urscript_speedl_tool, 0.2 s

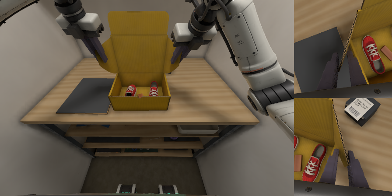R 135 210 444, -11 86 51, 98 0 21, 20. L -208 201 444, 7 95 31, 97 0 -22, 20. Base. Camera 1266, 0 72 69, 100 0 0

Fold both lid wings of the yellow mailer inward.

speedl(in_tool([-0.037, -0.062, -0.012, -0.19, -0.39, 0.31]), a=5) # right
rq_move(231) # right
speedl(in_tool([-0.019, 0.063, -0.006, 0.12, -0.12, -0.34]), a=5) # left
rq_move(230) # left
set_base([0.000, 0.000, 0.00])
